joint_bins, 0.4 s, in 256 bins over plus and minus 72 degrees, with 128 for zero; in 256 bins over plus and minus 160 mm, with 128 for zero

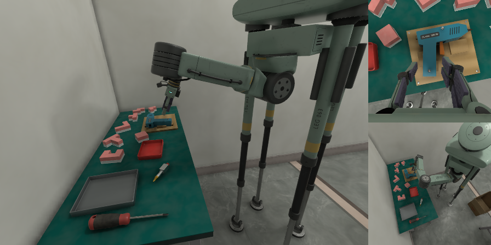R joints 24 108 93 116 99 83 -98, 351 -503 103, 29 -28 -91, -70 -72 0, 56. Torso joints 604. Base. Camera 828 260 414, -57 -72 -41, -76 65 -7

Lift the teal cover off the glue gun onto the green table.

129 124 135 129 135 125 125 120 128 128 128 128
